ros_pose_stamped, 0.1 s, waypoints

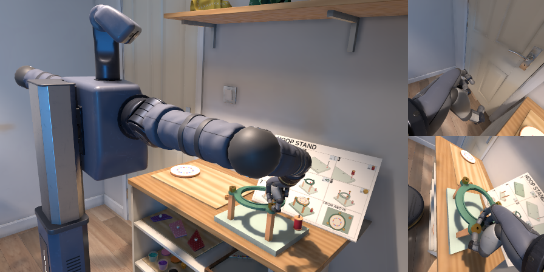R 403 -384 131, -1 -1 -100, 57 82 -1, 9, tips 18 29 106, 18 64 108, 7 43 67, -10 40 59, -21 40 54. L 378 491 212, 68 -18 -71, -26 -97 0, 39, tips 15 -10 115, 15 -84 116, 6 -43 74, -10 -40 66, -21 -39 60. Base. Camera -348 -893 600, 64 72 -26, 76 -65 4
right_pose: {position: {x: 0.4034, y: -0.3843, z: 0.1313}, orientation: {x: -0.298, y: -0.955, z: 0.006, w: 0.001}}
right_gripper: {position: 0.0094}
right_thumb: {thumb_x: 0.0175, thumb_y: 0.0293, thumb_z: 0.1062}
right_index: {index_x: 0.0176, index_y: 0.0641, index_z: 0.1076}
right_middle: {middle_x: 0.0066, middle_y: 0.0433, middle_z: 0.0673}
right_ring: {ring_x: -0.0095, ring_y: 0.0402, ring_z: 0.0594}
right_little: {little_x: -0.0212, little_y: 0.0400, little_z: 0.0539}
left_pose: {position: {x: 0.3781, y: 0.4912, z: 0.2122}, orientation: {x: 0.916, y: -0.119, z: 0.380, w: 0.049}}
left_gripper: {position: 0.0389}
left_thumb: {thumb_x: 0.0149, thumb_y: -0.0097, thumb_z: 0.1151}
left_index: {index_x: 0.0145, index_y: -0.0841, index_z: 0.1158}
left_middle: {middle_x: 0.0062, middle_y: -0.0431, middle_z: 0.0742}
left_ring: {ring_x: -0.0098, ring_y: -0.0403, ring_z: 0.0660}
left_little: {little_x: -0.0211, little_y: -0.0388, little_z: 0.0596}
base: {forward: 0.0000, left: 0.0000, turn_left: 0.000}

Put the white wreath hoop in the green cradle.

right_pose: {position: {x: 0.4021, y: -0.3852, z: 0.1302}, orientation: {x: -0.522, y: -0.853, z: 0.004, w: -0.001}}
right_gripper: {position: 0.0000}
right_thumb: {thumb_x: 0.0182, thumb_y: 0.0373, thumb_z: 0.1025}
right_index: {index_x: 0.0188, index_y: 0.0547, index_z: 0.1039}
right_middle: {middle_x: 0.0066, middle_y: 0.0443, middle_z: 0.0635}
right_ring: {ring_x: -0.0096, ring_y: 0.0412, ring_z: 0.0570}
right_little: {little_x: -0.0211, little_y: 0.0409, little_z: 0.0524}
left_pose: {position: {x: 0.3785, y: 0.4905, z: 0.2122}, orientation: {x: 0.915, y: -0.121, z: 0.381, w: 0.050}}
left_gripper: {position: 0.0383}
left_thumb: {thumb_x: 0.0149, thumb_y: -0.0096, thumb_z: 0.1151}
left_middle: {middle_x: 0.0062, middle_y: -0.0431, middle_z: 0.0743}
left_ring: {ring_x: -0.0098, ring_y: -0.0408, ring_z: 0.0654}
left_little: {little_x: -0.0209, little_y: -0.0392, little_z: 0.0596}
